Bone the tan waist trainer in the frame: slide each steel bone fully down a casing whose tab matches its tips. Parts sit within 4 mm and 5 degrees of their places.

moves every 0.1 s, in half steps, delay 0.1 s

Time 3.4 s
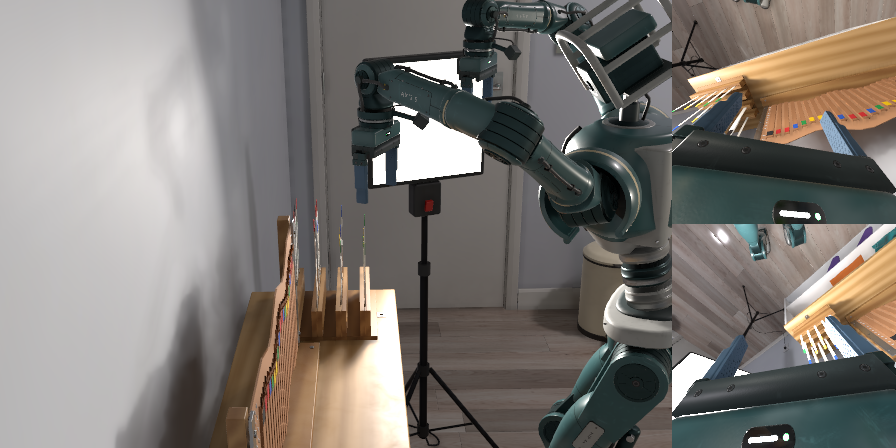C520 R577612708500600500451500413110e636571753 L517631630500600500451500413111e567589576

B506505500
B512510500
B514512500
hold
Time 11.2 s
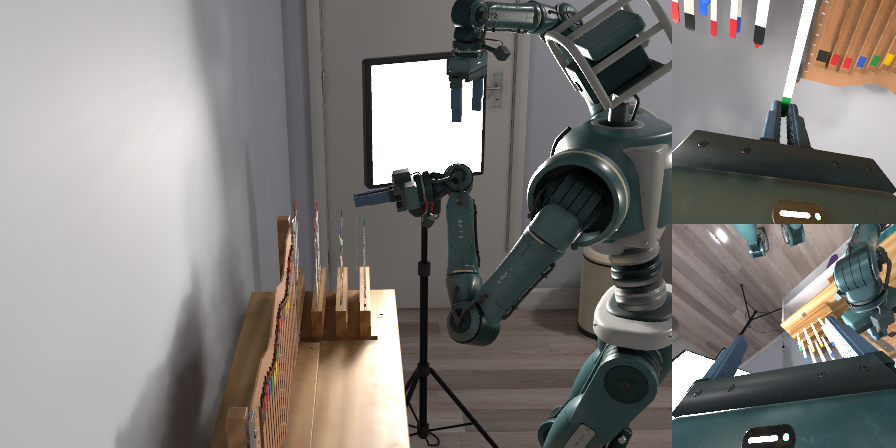C520 R571612707500600500451500413110e630571752 L506648671402517502498500400010e563696622

L444486410
L447468416e485478433
L451448422500502502500
L457432430
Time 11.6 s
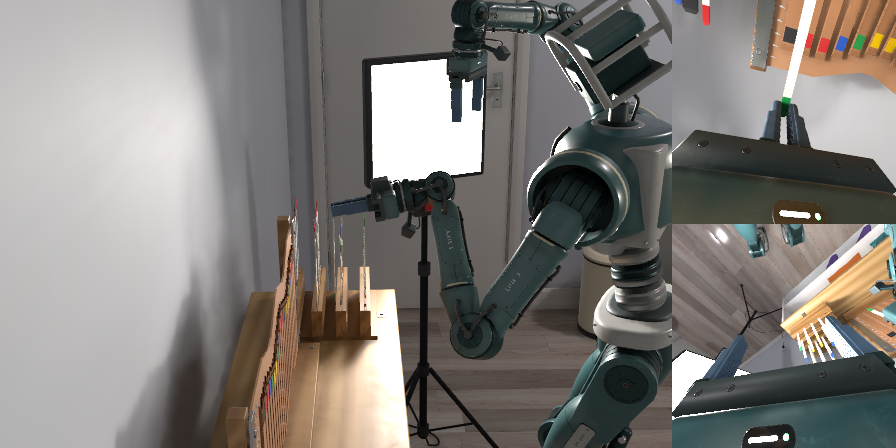C520 R571612707500600500451499413110e630571752 L494645651402517502498500400010e561694606

L463422438500500500500
L462418440
L462420442
L464430446
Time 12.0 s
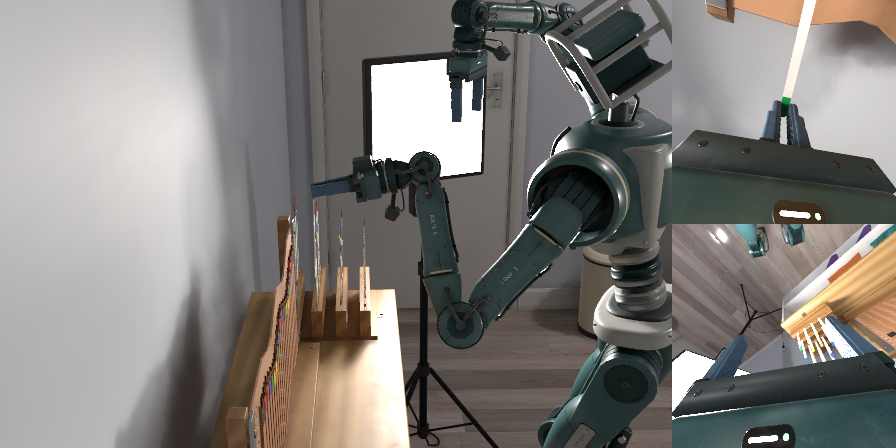C520 R571612707500600500451500413110e630571752 L485628637402517503497500400010e552684601

L464442454
L457462468
L455484480
L462496488
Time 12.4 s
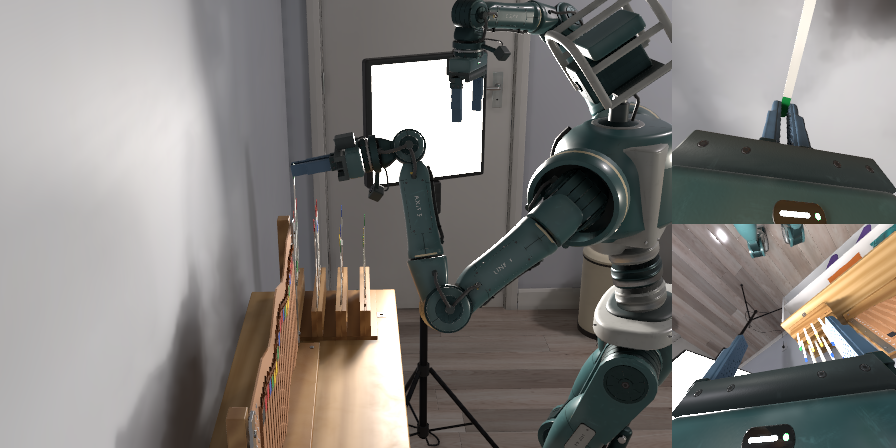C520 R571612707500600500451500413110e630571752 L476616627402517503497500400010e546675599

L476500493
L490500498
hold
hold
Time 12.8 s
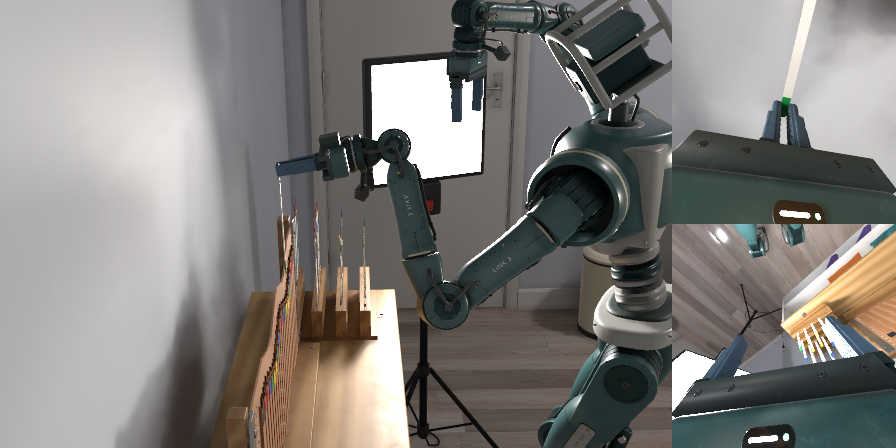C520 R571612707500600500451500413110e630571752 L471616626402518503497500400010e545673599

L498508498500500502509
L498516496
L500524496
L500528498500500500509
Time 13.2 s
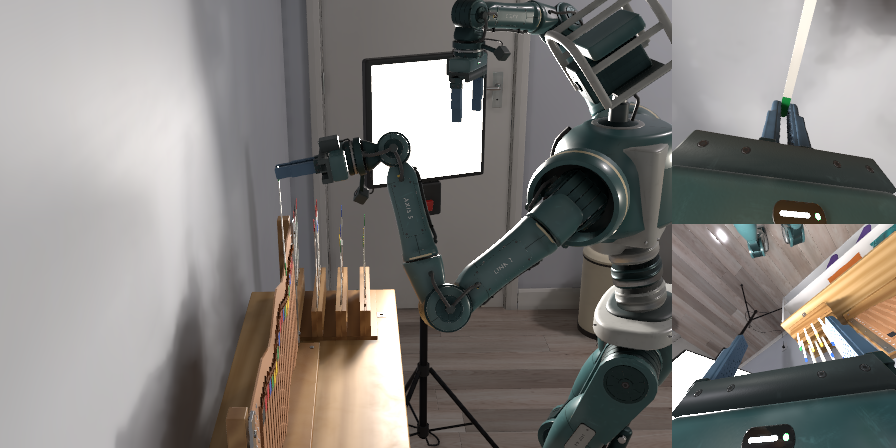C520 R571612707500600500451500413110e630571752 L470617625401517503497500400011e546675598

L500540502
L502556502
L506578502
L506596502
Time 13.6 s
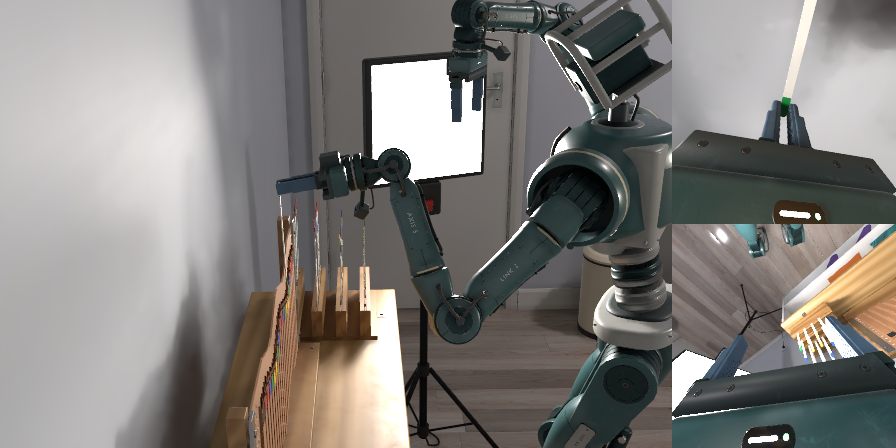C520 R571612707500600500451500413110e630571752 L471626625401517503497500400011e551681597

L504600502e571556485
L502596502
L502580500
L502564500
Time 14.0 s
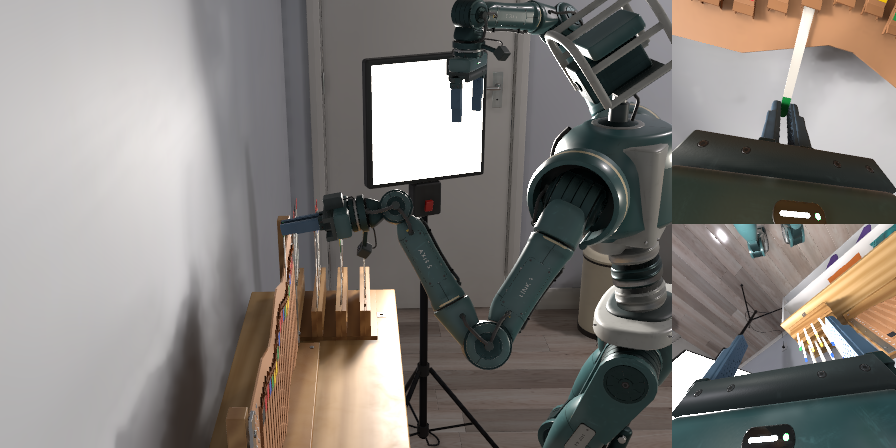C520 R571612707500600500451500413110e630571752 L472647626401517503497500400011e566693594

L500544500
L500528500
hold
L500504500
